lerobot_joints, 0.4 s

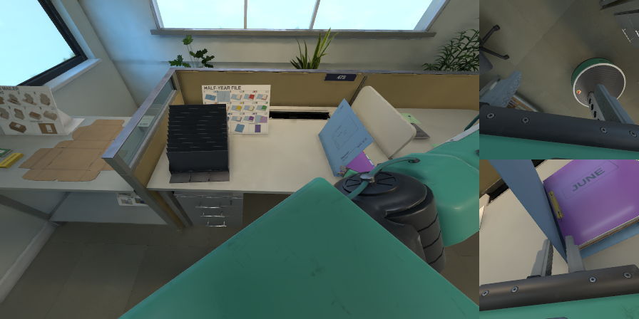R joints 46 104 -127 105 -55 -56 9, 218 -749 76, 70 -53 -47, -70 -64 -31, 20. L joints -13 110 19 101 110 -91 17, 480 536 434, 0 0 -100, 0 -100 0, 110. Torso joints 683. Base. Head -34 50. Camera 116 -44 720, 53 -36 -77, -56 -83 0
{"right_j1.pos": 46.3, "right_j2.pos": 103.8, "right_j3.pos": -126.9, "right_j4.pos": 104.8, "right_j5.pos": -54.9, "right_j6.pos": -55.9, "right_j7.pos": 9.3, "right_grip.pos": 18, "left_j1.pos": -12.6, "left_j2.pos": 109.7, "left_j3.pos": 18.8, "left_j4.pos": 100.9, "left_j5.pos": 109.9, "left_j6.pos": -91.5, "left_j7.pos": 16.6, "left_grip.pos": 100, "t1.pos": 683.3, "forward.pos": 0.0, "left.pos": 0.0, "turn_left.pos": 0.0, "pan.pos": -34.0, "tilt.pos": 50.0}

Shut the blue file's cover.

{"right_j1.pos": 44.1, "right_j2.pos": 103.4, "right_j3.pos": -125.6, "right_j4.pos": 103.1, "right_j5.pos": -55.8, "right_j6.pos": -55.3, "right_j7.pos": 30.1, "right_grip.pos": 18, "left_j1.pos": -12.6, "left_j2.pos": 109.7, "left_j3.pos": 18.8, "left_j4.pos": 100.9, "left_j5.pos": 109.9, "left_j6.pos": -91.5, "left_j7.pos": 16.6, "left_grip.pos": 100, "t1.pos": 682.9, "forward.pos": -0.1, "left.pos": 0.2, "turn_left.pos": 0.0, "pan.pos": -33.9, "tilt.pos": 50.0}
